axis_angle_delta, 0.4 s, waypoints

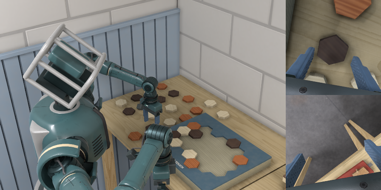R 330 -252 264, 0 0 -100, 0 100 0, 110. L 338 446 43, 0 1 -100, -61 79 1, 68. Base. Camera 274 -1179 1153, 2 86 -51, 100 -4 -4

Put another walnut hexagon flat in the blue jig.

right position: 0.0 0.0 0.0
left position: 0.1 -0.3 -2.4
